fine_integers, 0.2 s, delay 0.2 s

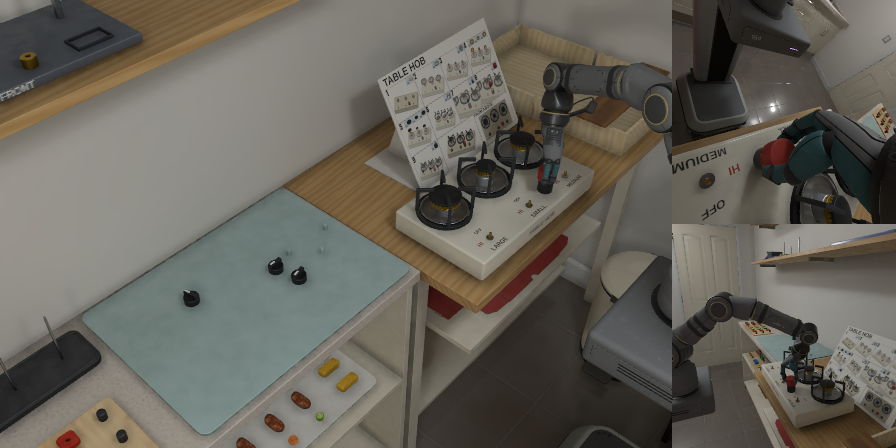R 469 -148 114, 9 -16 -98, -46 87 -18, 35, tips 13 15 105, 18 62 105, 3 64 105. Base. Camera -131 1132 1159, 53 -52 -66, -72 -70 -3
46877,-14843,11372,-7491,29921,-2744,3486,1291,1542,10462,1766,6202,10535,304,6373,10516,0,0,0

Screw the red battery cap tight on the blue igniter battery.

47018,-14686,11456,4300,31260,-2962,2017,1387,3591,9970,1691,4720,10202,331,5411,10301,-9,-21,1
